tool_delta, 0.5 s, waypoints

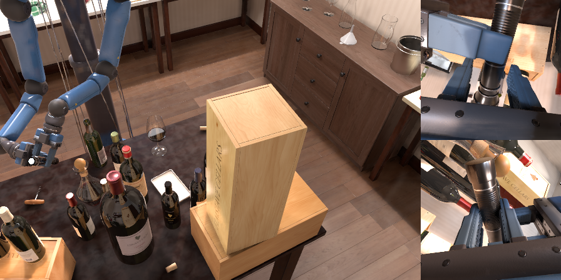R -668 1145 963, 95 6 -32, 28 -64 71, 27. L -670 1114 936, -31 68 -67, 95 15 -29, 50. Base. Camera 2188, 1 73 69, 100 -1 0

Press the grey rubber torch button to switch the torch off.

R500501500500500500473 L501501500500500500450 B500500500
